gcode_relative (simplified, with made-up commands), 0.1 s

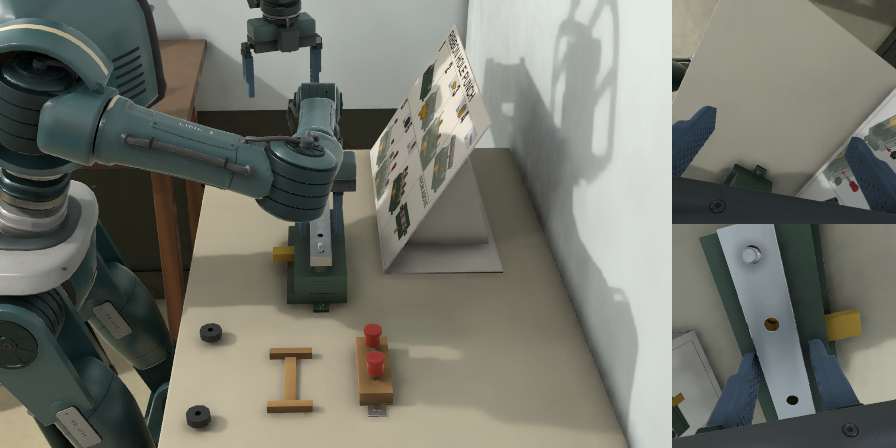R 381 39 880, 0 1 -100, -100 1 0, 42. L 323 338 991, -1 0 -100, 94 34 -1, 110. Base. Camera 356 -1261 1673, 3 85 -52, 100 -4 0

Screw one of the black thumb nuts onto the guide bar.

T1 G91 G1 X-0.2 Y0.3 Z3.1
